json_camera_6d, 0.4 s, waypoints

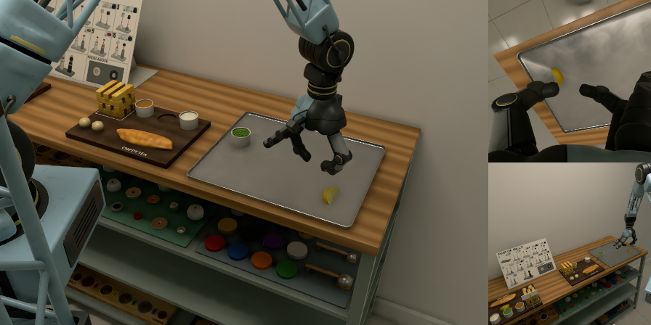R 162 2 1091, 1 82 57, -67 -42 61, 34, tips 0 -30 158, 30 124 158, 0 27 160, -30 124 158. Camera 1600, 1 -80 -60
{"arm": {"position": [0.162, 0.002, 1.091], "rotation": [-0.740, 0.392, -0.546, -0.672, -0.415, 0.613], "gripper": 0.034, "thumb": [0.000, -0.030, 0.158], "index": [0.030, 0.124, 0.158], "middle": [0.000, 0.027, 0.160], "ring": [-0.030, 0.124, 0.158]}}

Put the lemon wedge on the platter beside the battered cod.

{"arm": {"position": [0.198, 0.047, 1.110], "rotation": [-0.578, 0.485, -0.656, -0.816, -0.330, 0.474], "gripper": 0.034, "thumb": [0.000, -0.030, 0.158], "index": [0.030, 0.126, 0.156], "middle": [0.000, 0.027, 0.161], "ring": [-0.030, 0.125, 0.157]}}
